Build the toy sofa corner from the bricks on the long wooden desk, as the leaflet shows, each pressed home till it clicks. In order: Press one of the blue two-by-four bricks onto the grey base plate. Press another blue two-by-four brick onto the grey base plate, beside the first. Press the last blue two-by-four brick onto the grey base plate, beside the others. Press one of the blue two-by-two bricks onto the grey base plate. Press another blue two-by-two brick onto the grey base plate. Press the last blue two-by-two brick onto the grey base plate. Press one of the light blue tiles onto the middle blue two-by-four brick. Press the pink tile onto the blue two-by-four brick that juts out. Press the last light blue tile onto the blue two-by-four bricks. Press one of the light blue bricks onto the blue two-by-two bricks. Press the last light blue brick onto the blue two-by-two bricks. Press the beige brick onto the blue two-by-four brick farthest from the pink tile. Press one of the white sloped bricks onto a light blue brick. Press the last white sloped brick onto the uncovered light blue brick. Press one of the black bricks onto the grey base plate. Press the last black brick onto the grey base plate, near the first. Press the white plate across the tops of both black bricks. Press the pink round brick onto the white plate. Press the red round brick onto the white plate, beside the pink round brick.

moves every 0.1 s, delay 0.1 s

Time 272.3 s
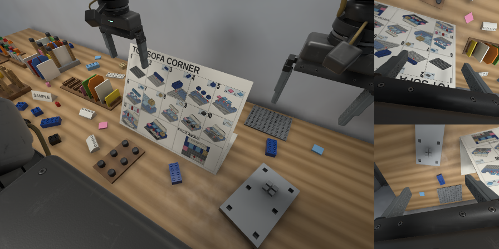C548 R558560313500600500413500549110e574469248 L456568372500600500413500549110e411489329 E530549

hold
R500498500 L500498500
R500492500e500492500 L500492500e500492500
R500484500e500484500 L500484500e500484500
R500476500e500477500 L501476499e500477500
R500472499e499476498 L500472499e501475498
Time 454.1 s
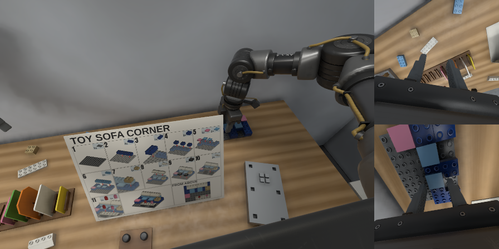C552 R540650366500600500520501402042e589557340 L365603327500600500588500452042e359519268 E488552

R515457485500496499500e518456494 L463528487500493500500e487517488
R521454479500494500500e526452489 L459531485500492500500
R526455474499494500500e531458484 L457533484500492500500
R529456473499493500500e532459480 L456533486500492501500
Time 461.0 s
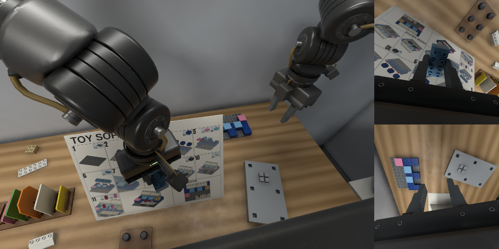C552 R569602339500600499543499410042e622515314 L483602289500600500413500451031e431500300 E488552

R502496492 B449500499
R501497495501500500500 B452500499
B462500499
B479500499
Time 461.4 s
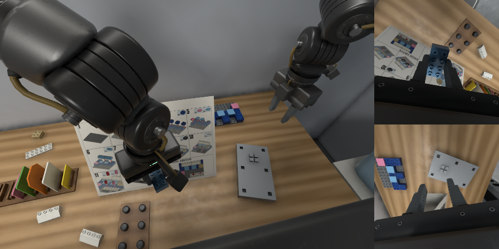C551 R568601340500600501543501410042e621515318 L482602291500600501413500451031e431500304 E488552

B494500497
B500500490
B501500478
R501499498 B500500466
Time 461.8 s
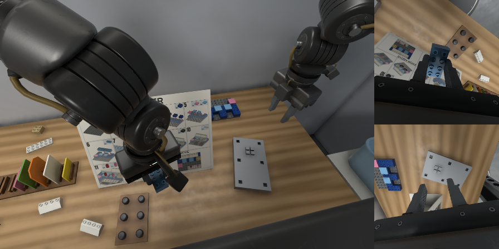C552 R569602340500600500543500410042e622515315 L482602290500600500413500451031e431500301 E488552

R503498496 B500500455
L502499499500501500500 B500500446
B500500438
B500500431
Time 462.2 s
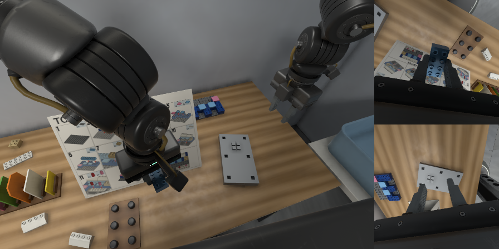C552 R569602340500600500543500410042e622515316 L482602290500600500413500451031e431500302 E488552

R500500500 L500500500 B500500425
B500500419
R502500498 B500500418
R501500499 B500500417
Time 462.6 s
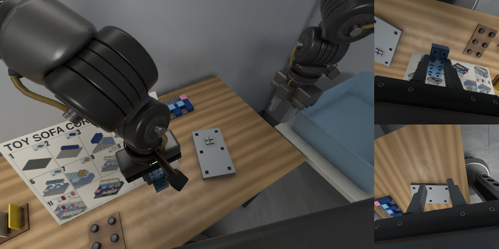C552 R569602340500600500543500410042e622515315 L483602290500600500413500452031e431500302 E488552

B500500416
B500500419
B500500423
B500500428
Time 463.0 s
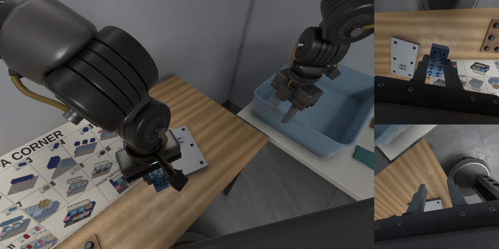C552 R569602339500600500543500410042e622515315 L483602290500600500413500452031e431500302 E488552

B500500435
B500500443
B500500451
B500500462
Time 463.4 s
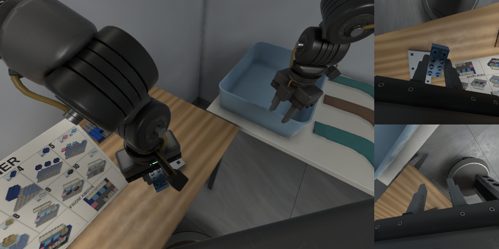C552 R569602339500600500543500410042e622515315 L483602290500600500413500452031e431500302 E488552

R498500500 B500500473
B500500484
R497499501 L498500500
R498499501
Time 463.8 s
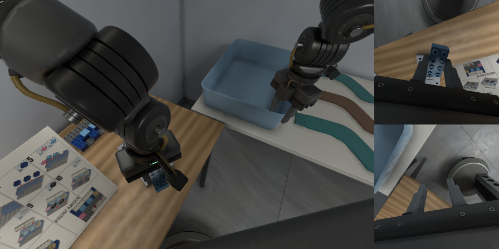C552 R569602340500600500543500410042e622515316 L482602290500600500413500452031e430500302 E488552

hold
hold
hold
L494503506500495500500
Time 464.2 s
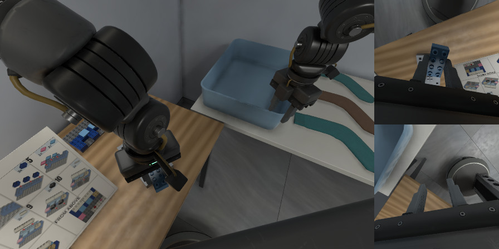C552 R569602340500600500543500410042e622515316 L482602290500600500412500452031e431500302 E488552

L485507514500488500500
L474513524500480500500
L467516531500475500500
L464518534500472500500
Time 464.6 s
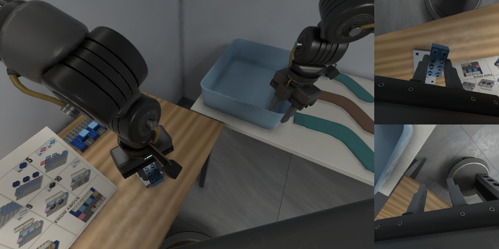C552 R568602340500600500543500410042e621515316 L477604295500600500421500439031e424503303 E488552

L463518535500471500500
L463519535501471500500e466517499
L463518535501471501500
L463518535501470501500
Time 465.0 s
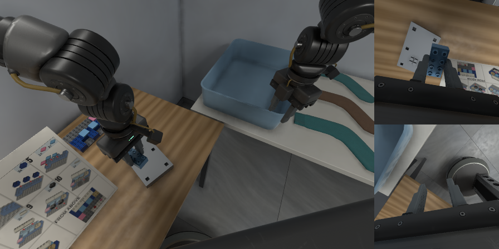C552 R569602340500600500543500410042e622515316 L463612309501600500450500413031e409511304 E488552

L463518536500470500500
L463519536500471500500
L462519536501471500500
L463518535501471500500
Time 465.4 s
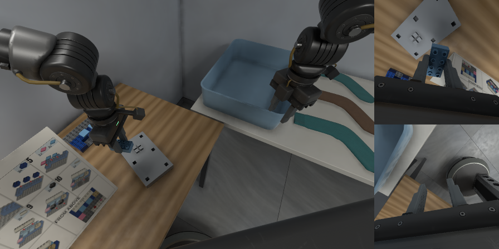C552 R569602340500600500543500410042e622515316 L447620323500600499490499401031e398519303 E488552

L464518535501470500500
L464518535500471500500
L463519535500471501500
L464518535501471501500
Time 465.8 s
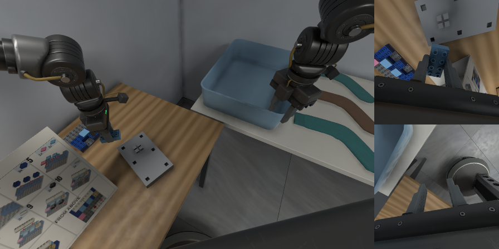C552 R569602340500600500543500410042e622515316 L432627337501600500531499405031e392527302 E488552

L464518536501470501500
L464519535501471500500
L465521535501472500500
L468522532501474500500
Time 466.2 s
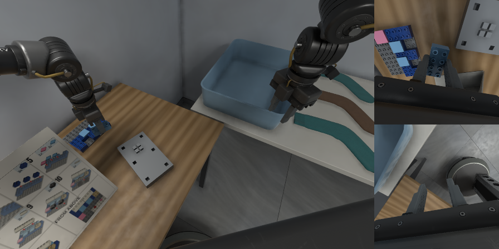C552 R569602340500600500543500410042e622515316 L417635351500600500566500425031e391536304 E488552

L472523528501477500500
L482522519501485500500
L492519510500492501500
L498512503
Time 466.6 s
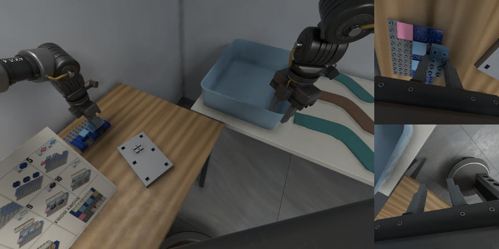C552 R569602340500600500543500410042e622515316 L406644362501600500586500449031e395547306 E488552

L501504501
hold
hold
hold
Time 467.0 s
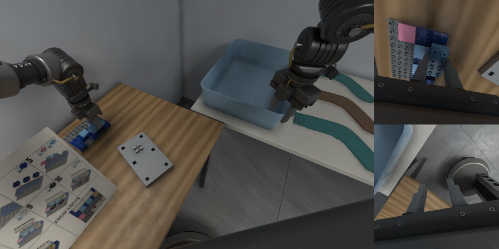C552 R569602340500600500543500410042e622515316 L405647363500600500587500451031e397550308 E488552

L500504501
L500507502500500499500
L500508502
L499504502
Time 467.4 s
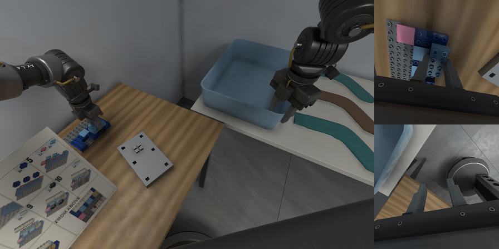C552 R569602340500600500543500410042e622515316 L405649363500600500587499451031e398551308 E488552

L499502500
L499501500
L500502500
L500503500
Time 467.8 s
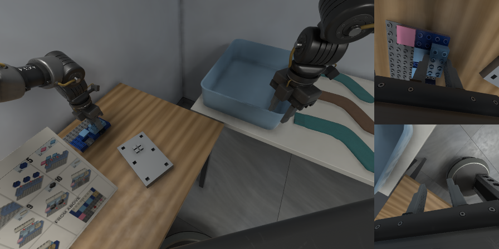C552 R569602340500600500543500410042e622515316 L405650364501600500587499451031e399552308 E488552

L500504500
L500505500
L500507499
L500508499
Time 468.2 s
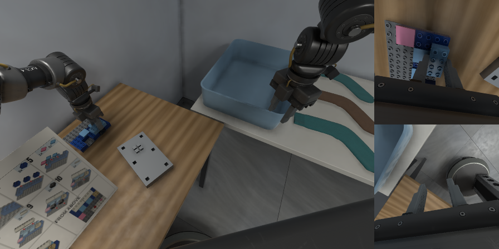C552 R568602340500600500543500410042e621515316 L405650364500600500587500451031e399553309 E488552

hold
L500506499500500500500
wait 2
L500503499
L500500499500500500512
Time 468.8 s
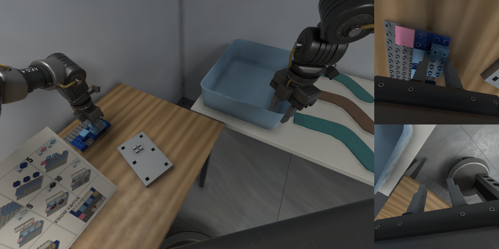C552 R568602340500600500543500410042e621515316 L405651364500600500587500451031e399553309 E488552

hold
hold
L500500500
L500498500
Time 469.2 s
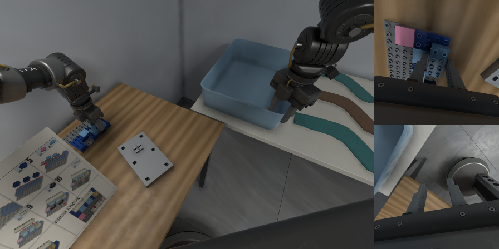C552 R569602340500600500543500410042e622515316 L405651364500600500587500451043e399553308 E488552

L500490500
L503480499500501500500
L518475496500506500500
L535475492500510500500
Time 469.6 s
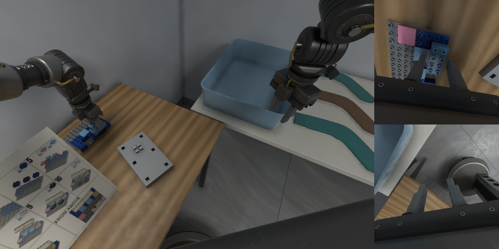C552 R569602340500600500543500410042e622515316 L406647363500600500587500451043e398550308 E488552

L547479488500514500500
L551485487500515500500
L553489487500515499500
L553491487499515499500
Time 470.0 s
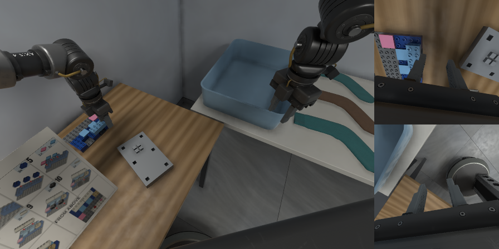C552 R568602340500600500543500410042e622515316 L422639360500600501577501437043e399542308 E488552

L554491487499516500500
L554492487500516500500
L554492487500515500500
L553492487500515500500
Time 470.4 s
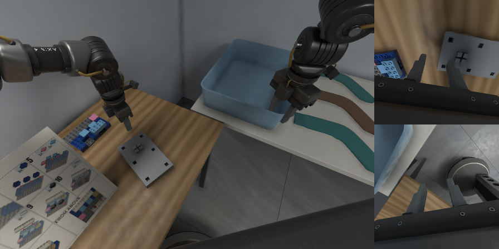C552 R569602340500600500543500410042e622515316 L444635355500600500562500422043e409539311 E488552

L549492488500514500500
L543493489500513500500
L533495491500510499500
L524497494499507499500
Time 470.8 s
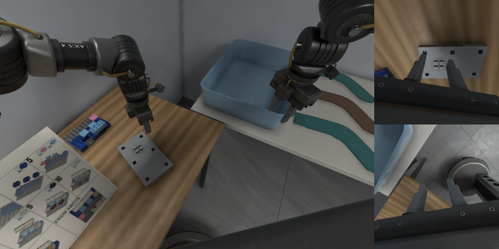C552 R568602340500600500543500410042e622515316 L463632350500600500545500411043e421536314 E488552

L512498497
L504499499500501500500
hold
hold
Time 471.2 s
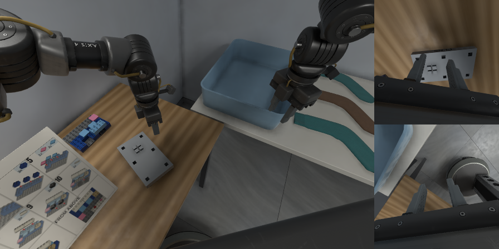C552 R568602340500600500543500410042e622515316 L470631348500600500540500408043e425536314 E488552

B500500498
B500500489
B500500473
L502500500 B500500454
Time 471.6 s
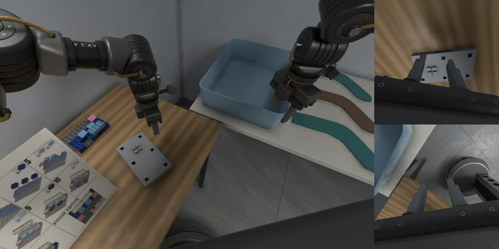C552 R569602340500600500543500410042e621515317 L470631348501600500540500408043e425536314 E488552

R503500499 B500500440
B500500436
R502500499 B500500440
B500500451
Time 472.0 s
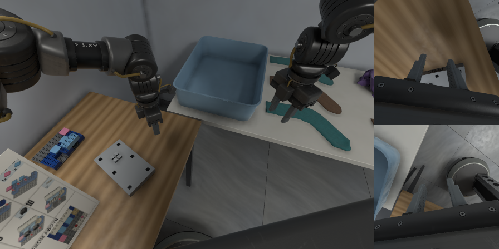C552 R569602340500600500543500410042e619515318 L470631348500600500540500408043e423536312 E488552

B500500469
R497499500
R497500501 L497500500 B503500506
B507500520
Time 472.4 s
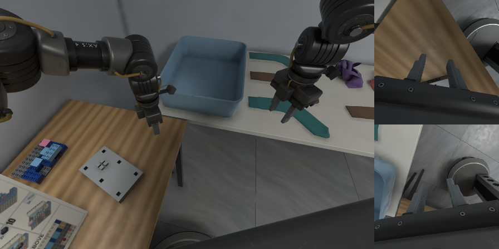C552 R569602340500600500543500410042e622515315 L470631349500600500540500408043e425536315 E488552

R498500501 B511500533
R498500502 L498501501 B514501544
B518501553
R498499501 B521501561
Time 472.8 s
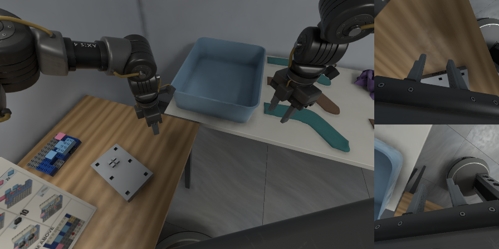C552 R568602340500600500543500410042e623515313 L469631348500600500540500408043e427536315 E488552

R498500500 L499500500 B525502569
R498500501 L499501500 B527502577
L498501500 B528502580
L498501500 B528502581
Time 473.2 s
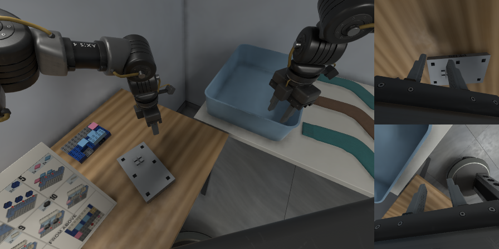C552 R568602340500600500543500410042e624515311 L469631348500600500540500408043e428536315 E488552

B528502581
B528502581
B526502576
B525502572
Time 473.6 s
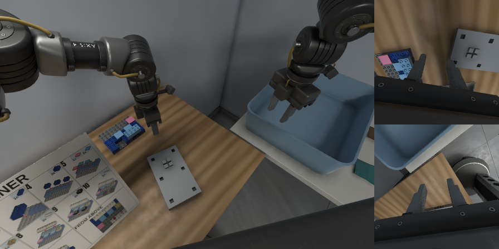C552 R568602340500600500543500410042e624515311 L469632348500600500540500408043e428536315 E488552

B522502564
B520501556
B516501545
L502499499 B512501535
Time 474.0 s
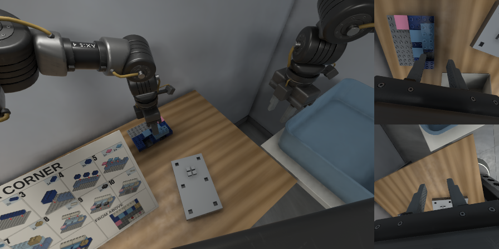C552 R568602340500600500543500410042e623515313 L469632348501600500540500408043e427536314 E488552

R502500498 B508501524
B504501511
R502499498 L502499499
hold
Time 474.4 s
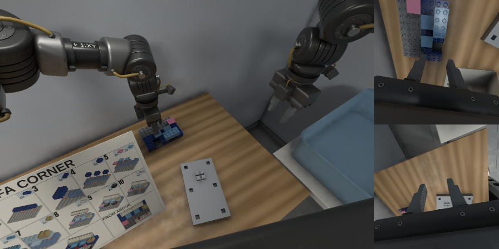C552 R568602340500600500543500410042e622515316 L470632348501600500540500408043e425536314 E488552

hold
R500500500
hold
L499500500
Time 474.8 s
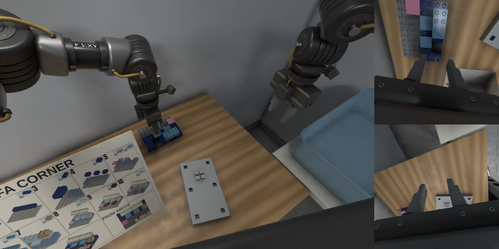C552 R568602340500600500543500410042e622515316 L470632348500600500540500408043e425536314 E488552

hold
hold
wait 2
B500500500 E505500
E527500
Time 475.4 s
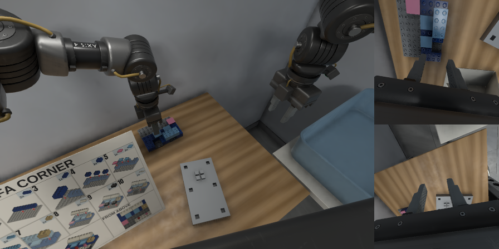C552 R569602340500600500543500410042e622515316 L470632348500600500540500408043e425536314 E488552

E558500
E586500
E597500
E583500
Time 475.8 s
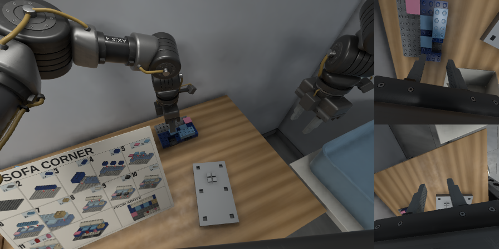C552 R587602326500600500526500404042e635515293 L491631352500600500523500403043e441536326 E498552

E553500
hold
hold
hold
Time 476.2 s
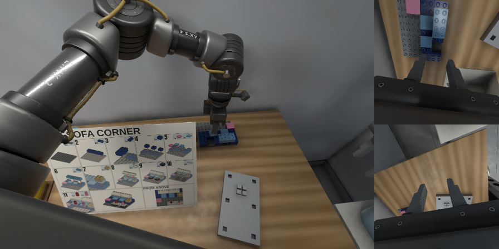C552 R610602298500600500498500400042e647515253 L525632350500600500495500400043e470536339 E514552

hold
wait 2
L500489500
L500475500
L500457500
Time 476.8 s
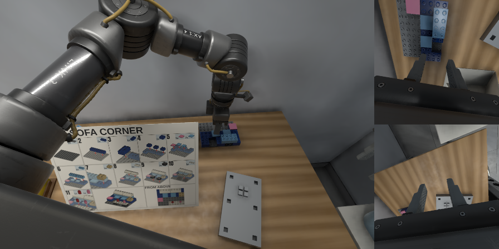C552 R611602297500600500497500400042e647515252 L527630350500600500494500400043e471535339 E515552

L499444499500500500505
L498434499500498500500e492453489
L495432498500496500500e491446484
L489435497500490501500e487445481
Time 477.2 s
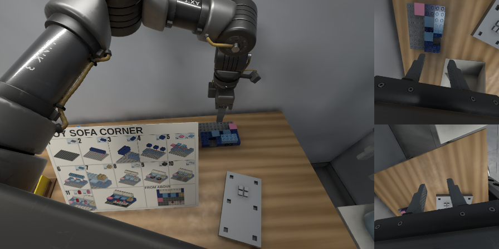C552 R611602297500600500497500400042e647515252 L526609350501600500495500400048e468521337 E515552

L481437494499484501500e480449482
L470447491499476501500e470458485
L461458489499469501500e461466489
L453473487499462501500e455472491
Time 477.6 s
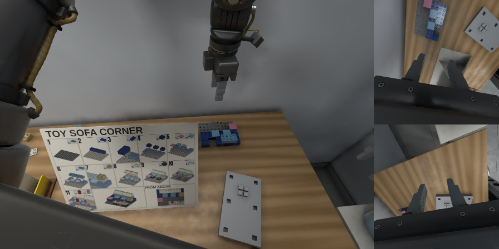C552 R611602297500600500497500400042e647515252 L519585347500600500515500401048e460501330 E515552

L450486486499458501500e452482495
L448497486499456501500
L448503488499456501500e450499500
L447508491498456501500e450500498
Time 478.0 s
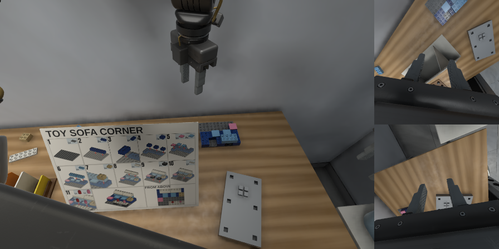C552 R611602297500600500497500400042e647515252 L500577342499600499565500424048e441493328 E515552

L447512494498455501500e450505498
L449516497498457501500
L450519500498457501500
L451522504498458500500
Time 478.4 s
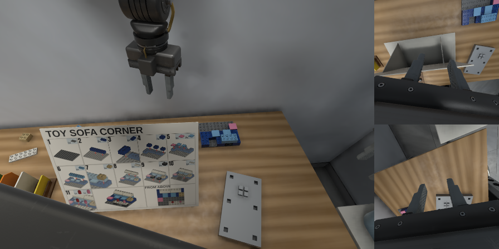C552 R611602297500600500497500400042e647515252 L479581339500600497597499476048e420495327 E515552

L451525507499458500500
L451528509499459500500e455525495
L453530510499460500500e458525493
L454530511499461500500
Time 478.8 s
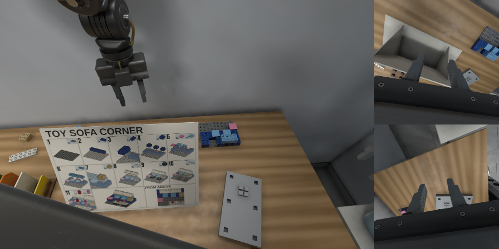C552 R611602297500600500497500400042e647515252 L460591341503600495594499534048e401505326 E515552

L454531512499461500500
L454530512499461500500
L454531512499461499500
L454531512500461499500
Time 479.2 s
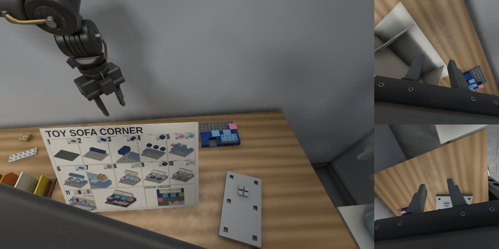C552 R611602297500600500497500400042e647515252 L441604345506600496562500578048e384517322 E515552

L453531513500461499500
L454530513500462500500
L453531513500461500500
L454531513500461499500
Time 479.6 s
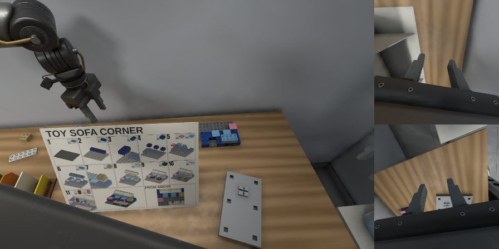C552 R611602297500600500497500400042e647515252 L422616351509600499513500599048e371529314 E515552

L454530513501461499500
L453530513501461499500
L453531513501461499500
L453532513501461499500
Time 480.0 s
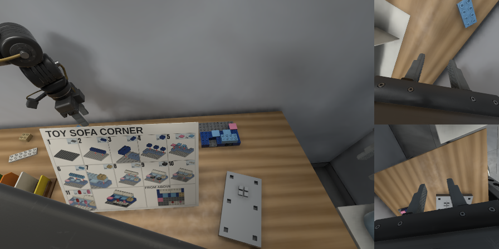C552 R611602297500600500497500400042e647515252 L403629356510599504459500591048e363539307 E515552

L456532513501463500500e492520491
L461531511501468500500
L467530509501473500500
L478524506501482500500
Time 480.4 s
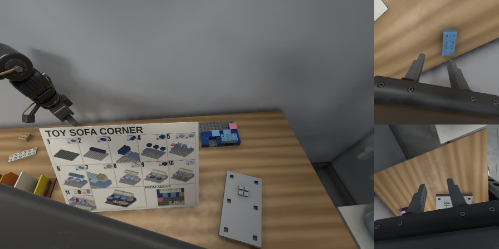C552 R611601297500600500497500400042e647515252 L385641360507599509419500559048e359547303 E515552

L489519503501490500500
L496511502
hold
hold
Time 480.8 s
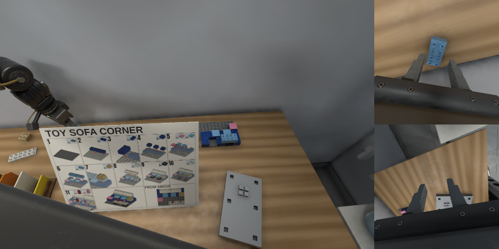C552 R611601297500600500497500400042e647515252 L379650362506599511410500543048e360550303 E515552

hold
hold
L501508498
L502515496
L501518496
